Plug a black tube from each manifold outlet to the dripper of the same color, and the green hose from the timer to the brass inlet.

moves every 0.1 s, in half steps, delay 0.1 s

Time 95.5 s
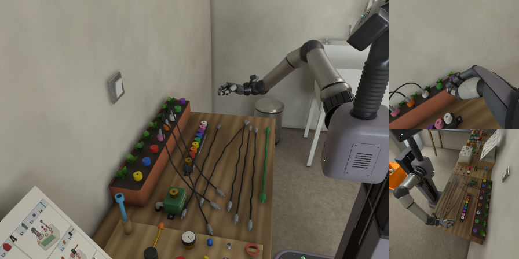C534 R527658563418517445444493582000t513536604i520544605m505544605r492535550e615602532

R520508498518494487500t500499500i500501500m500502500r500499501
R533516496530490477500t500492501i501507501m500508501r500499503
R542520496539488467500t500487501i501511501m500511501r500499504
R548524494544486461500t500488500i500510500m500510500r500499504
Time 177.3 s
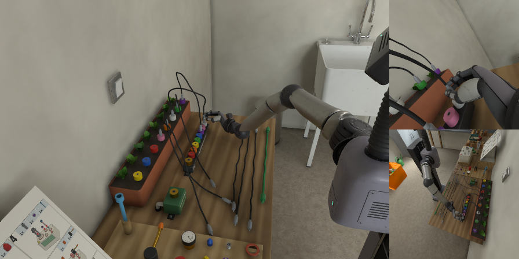C534 R508682549402505517516494598006t512530604i520548605m504549605r492536547e587628490

R500512496
R499514494
R500514496
hold
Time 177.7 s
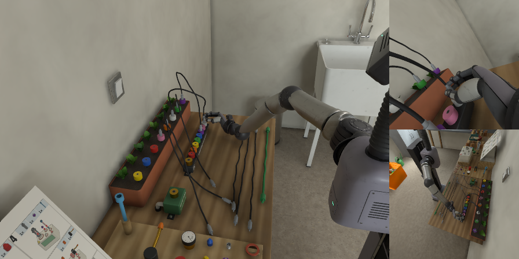C534 R508683549402505517517494598006t512530604i520548605m505550605r492536547e586630489

hold
hold
hold
R498512497
R498518497
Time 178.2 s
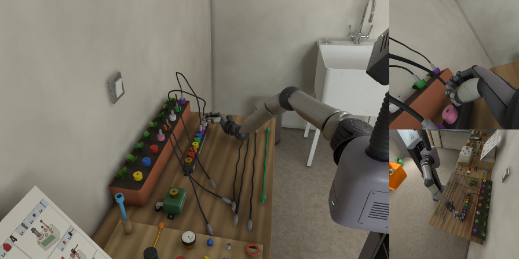C534 R508683549402504517517494598006t513530604i520548605m505550605r492536547e586630489

R497522495
R497526495
R496528493
R498530492
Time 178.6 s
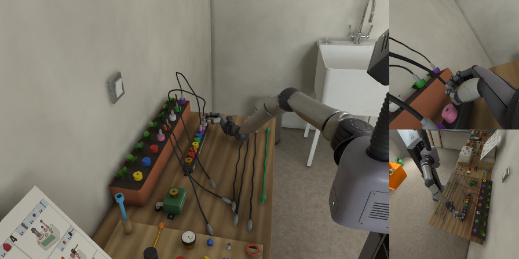C534 R508684548402503517517493598006t514531604i521549606m505551605r492536547e585631489

hold
hold
R498514497
R499506498
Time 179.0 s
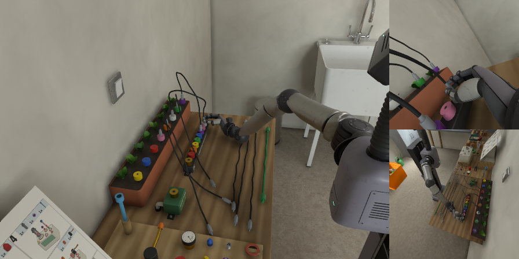C534 R508685548402503517517493598006t514533603i522550606m505552606r492536547e584632489

R500498500
R500494500
R500492500
R500492500
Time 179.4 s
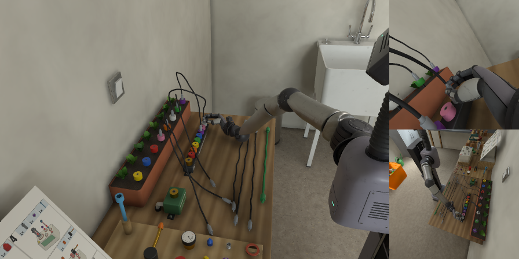C534 R508684549402505517517494598006t513532604i521550606m505551606r492536547e586630489

Rt501515494i498490496m500489495
Rt501512495i498492497m500491496
Rt502515495i498491497m500490496
Rt502517493i498490496m500489495
Rt503520492i498489496m500488495
hold
